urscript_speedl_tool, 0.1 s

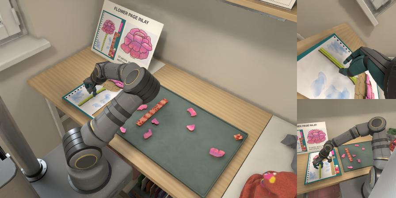R -257 806 837, 0 100 0, -75 0 66, 9, tips 12 24 105, 13 54 106, 5 37 61. Base. Camera 845, 1 71 71, 100 -1 0

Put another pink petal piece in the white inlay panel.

speedl(in_tool([0.021, -0.100, -0.029, -0.03, 0.02, -0.48]), a=5)
rq_move(229)
set_thumb([0.000, 0.000, 0.000])
set_index([0.000, 0.000, 0.000])
set_middle([0.000, 0.000, 0.000])
set_base([0.000, 0.000, 0.00])
